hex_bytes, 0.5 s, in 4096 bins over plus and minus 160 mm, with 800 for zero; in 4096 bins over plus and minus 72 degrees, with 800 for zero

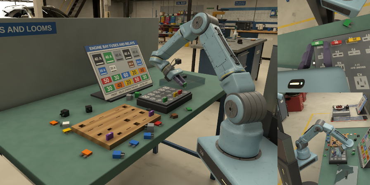R 228 338 1127, 63 58 -51, -63 0 -78, 28. Base. Camera 429, 0 33 95, 100 0 0

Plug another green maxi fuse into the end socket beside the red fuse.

7AD7FC84780680C809BBB800800800
